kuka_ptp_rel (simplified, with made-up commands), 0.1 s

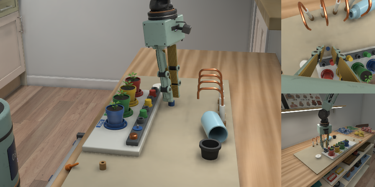R joints 2 25 124 -12 25 51, 657 -47 917, 11 -9 -99, -67 -75 0, 33. Torso joints 31. Base. Camera 347 -1257 1412, 16 91 -37, 98 -17 -1

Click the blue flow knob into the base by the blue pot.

PTP_REL {A1 0.02, A2 0.30, A3 0.05, A4 -0.15, A5 -0.31, A6 0.16}
